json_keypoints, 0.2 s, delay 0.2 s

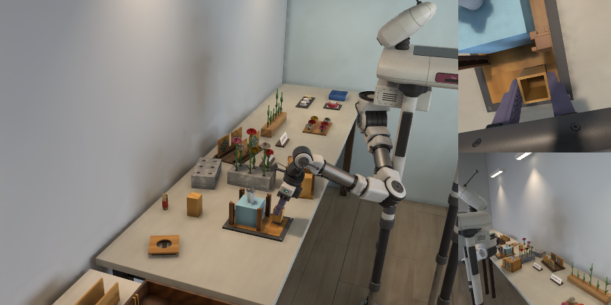R 493 461 860, 30 8 -95, 0 -100 -8, 33. Base. Camera 135 1923 1742, 33 -86 -40, -93 -36 2
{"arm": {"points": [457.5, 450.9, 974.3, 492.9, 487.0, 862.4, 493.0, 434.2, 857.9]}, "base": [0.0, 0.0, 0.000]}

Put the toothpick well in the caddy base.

{"arm": {"points": [457.5, 451.5, 969.9, 493.0, 471.3, 856.6, 493.0, 451.4, 854.9]}, "base": [0.2, 0.0, 0.000]}
